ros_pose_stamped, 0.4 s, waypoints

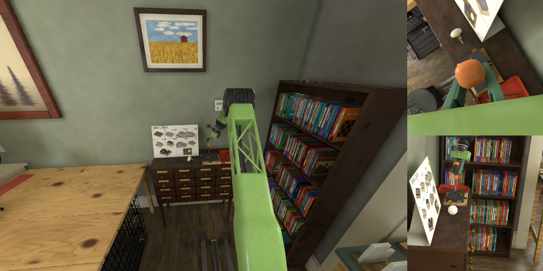R 1015 -181 181, 27 38 -89, 86 -52 4, 32. Camera 28 168 744, 86 -26 -43, -29 -96 0
pose: {position: {x: 1.0149, y: -0.1805, z: 0.1808}, orientation: {x: -0.843, y: -0.482, z: -0.216, w: 0.101}}
gripper: {position: 0.0323}

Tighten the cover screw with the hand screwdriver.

pose: {position: {x: 1.0152, y: -0.1813, z: 0.1778}, orientation: {x: -0.925, y: -0.300, z: -0.228, w: 0.057}}
gripper: {position: 0.0003}
